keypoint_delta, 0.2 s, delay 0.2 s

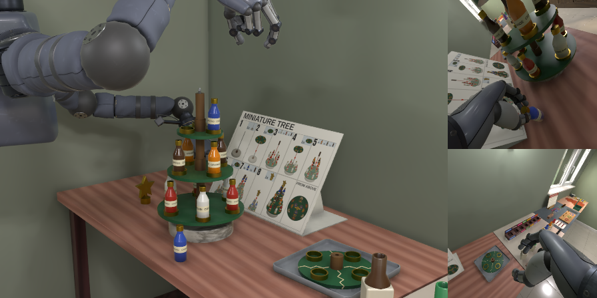R 57 76 1080, 18 90 39, 91 0 -43, 43, tips 14 18 124, 24 75 125, 6 76 125, -10 40 66, -22 39 60. L -77 536 1682, 0 100 0, -64 0 77, 12, tips 16 -32 125, 24 -60 125, 7 -59 126, -10 -40 66, -22 -39 60. Base. Camera 1409, 0 26 97, 100 0 0

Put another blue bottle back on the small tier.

R500500500497501502505501498t500500500i500500500m500500500r500500499l500500500 L500500500508499490493499509t500491497i500502500m499504498r500500498l501500498
